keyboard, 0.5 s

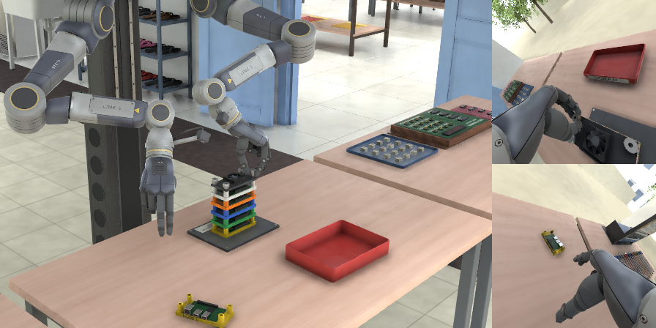R -172 739 1523, 0 100 0, 6 0 -100, 96, tips 15 -12 123, 24 105 124, 6 106 125, -10 40 66, -22 39 60. L 27 720 1780, 0 100 0, -100 0 -10, 9, tips 14 -33 124, 24 -57 125, 6 -58 125, -10 -43 56, -22 -42 51. Base. Camera 1686, 0 37 93, 100 -1 0

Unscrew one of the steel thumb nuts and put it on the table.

R> d1 r1 w3 x21 thumb 0 14 1 index 0 -16 1 middle 1 -14 0 L> d4 r20 w4 e3 x9
